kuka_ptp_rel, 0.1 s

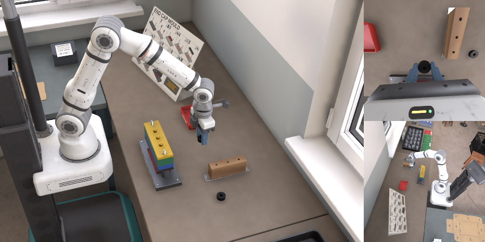R joints 23 20 109 0 51 -30, 505 -188 860, 0 1 -100, 11 -99 -1, 32. Torso joints 353. Base. Camera 69 -1370 2015, 22 73 -65, 96 -29 0

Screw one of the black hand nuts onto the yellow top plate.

PTP_REL {A1 1.15, A2 -1.82, A3 0.59, A4 -0.06, A5 1.18, A6 -5.20}
GRIP(0.0)
